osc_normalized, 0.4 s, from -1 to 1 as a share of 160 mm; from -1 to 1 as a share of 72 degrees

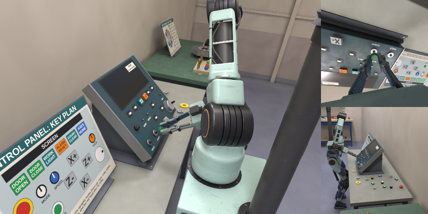R 239 -291 926, 84 12 -53, -35 87 -36, 22. Base. Camera 69 563 1480, 20 -86 -47, -96 -28 9

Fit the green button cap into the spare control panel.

[0.032, 0.006, -0.022, 0.008, -0.001, -0.001, 0.80, 0.000, 0.000, 0.000]
